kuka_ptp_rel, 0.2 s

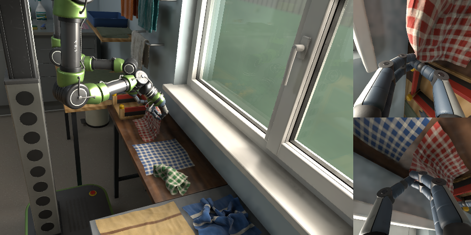R joints -26 -12 103 -45 -64 -90, 473 -112 137, 33 13 -93, -67 73 -13, 0, tips 0 -3 144, 12 3 146, -12 4 146. L joints -25 -10 102 -2 -88 25, 476 86 134, 71 -1 -70, -70 0 -71, 0, tips 0 5 144, 12 -1 145, -12 -2 147. Torso joints 779. Base. Camera -38 -1247 822, 41 77 -48, 90 -42 10

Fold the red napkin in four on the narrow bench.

R: PTP_REL {A1 0.26, A2 0.71, A3 -1.20, A4 -0.11, A5 0.55, A6 0.21}
L: PTP_REL {A1 0.35, A2 0.72, A3 -1.25, A4 0.02, A5 0.57, A6 -0.33}
